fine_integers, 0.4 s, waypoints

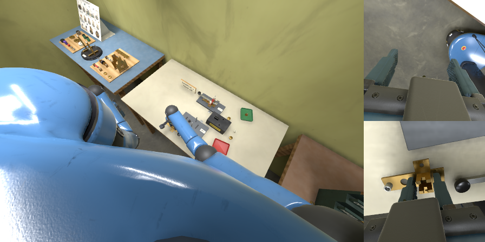R 391 210 25, 0 0 -100, -30 -96 0, 33. L 300 596 123, 0 0 -100, 0 -100 0, 94. Base. Camera 87 24 855, 40 16 -90, 38 -93 0
39082,20990,2476,-31058,4691,44,3336,30005,59648,12267,31413,12,-2,9400,0,0,0

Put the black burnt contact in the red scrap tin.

39084,20952,3831,-31073,4692,50,3788,30004,59631,12280,31416,12,1,9400,9,6,-1
